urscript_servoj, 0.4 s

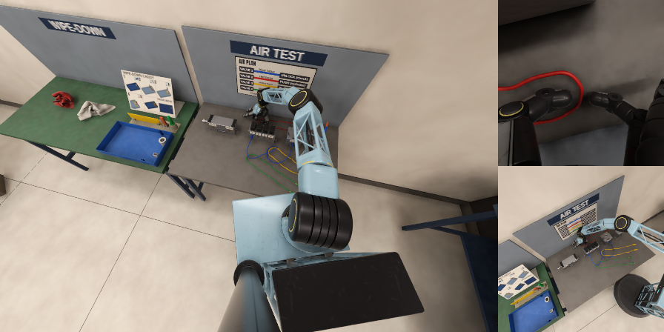R joints 18 95 43 46 -53 49 -36, 940 -6 7, 8 9 -99, 60 79 11, 24, tips 0 -25 158, 30 122 160, 0 22 160, -30 124 157. Torso joints 811. Camera 3 195 1092, 45 -6 -89, -13 -99 0
servoj([0.3141, 1.6501, 0.7537, 0.8080, -0.9181, 0.8524, -0.6332])
rq_move(215)
set_thumb([0.000, -0.025, 0.158])
set_index([0.030, 0.122, 0.160])
set_middle([0.000, 0.022, 0.160])
set_ring([-0.030, 0.124, 0.157])
set_torso([0.811])

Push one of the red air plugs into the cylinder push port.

servoj([0.3139, 1.6517, 0.7556, 0.8052, -0.9181, 0.8544, -0.6434])
rq_move(234)
set_thumb([0.000, -0.020, 0.158])
set_index([0.030, 0.124, 0.157])
set_middle([0.000, 0.014, 0.160])
set_ring([-0.030, 0.125, 0.157])
